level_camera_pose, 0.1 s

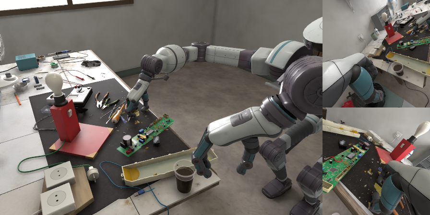R -128 604 908, -4 100 -3, -69 -5 -72, 20, tips 24 30 133, 25 87 135, 8 54 93. L 135 387 359, 1 100 0, 99 -1 -10, 56, tips 21 -19 153, 30 -96 154, 5 -96 155. Camera 603, -1 53 85, 100 2 0
R468651477496600497431495428020t500500500i500500500m500500500 L534597340501600500599499490056t500500500i500500500m500500500

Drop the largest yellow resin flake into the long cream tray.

R468652477497600497430496428014t500505500i500496500 Lt501500500
